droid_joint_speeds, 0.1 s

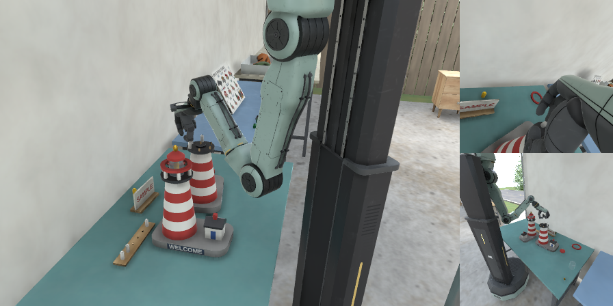R joints 68 6 127 -9 -92 9, 254 -463 297, 0 -7 -100, 17 -98 7, 12, tips 22 34 129, 24 78 130, 8 52 89, -13 49 79. Torso joints 721. Base. Camera 475 758 810, -28 -86 -42, -95 30 1

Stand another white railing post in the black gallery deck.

[-0.58, -0.02, -0.12, -0.36, 0.05, 0.46, 0.90, 0.000, 0.000, 0.000, 0.000, 0.000, 0.000, 0.000, 0.000, 0.000, 0.000, 0.000, 0.000, 0.000, 0.000, 0.000, 0.00]
